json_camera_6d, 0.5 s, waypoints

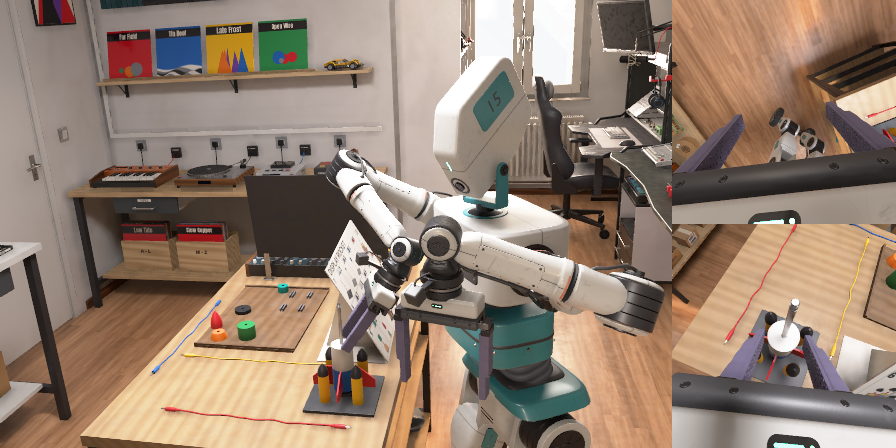R 25 273 1546, -53 81 24, -5 -31 95, 60. L 183 267 1107, 7 95 31, -87 -9 48, 128. Base. Camera 890, -7 -95 -31
{"right": {"position": [0.025, 0.273, 1.546], "rotation": [-0.848, -0.490, -0.203, -0.047, -0.311, 0.949], "gripper": 0.060}, "left": {"position": [0.183, 0.267, 1.107], "rotation": [-0.481, 0.306, -0.821, -0.874, -0.095, 0.477], "gripper": 0.128}, "base": [0.000, 0.000, 0.000]}

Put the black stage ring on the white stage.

{"right": {"position": [-0.127, 0.139, 1.524], "rotation": [-0.832, -0.555, 0.013, 0.231, -0.325, 0.917], "gripper": 0.060}, "left": {"position": [0.183, 0.267, 1.107], "rotation": [-0.481, 0.306, -0.821, -0.874, -0.095, 0.477], "gripper": 0.128}, "base": [0.000, 0.000, 0.000]}
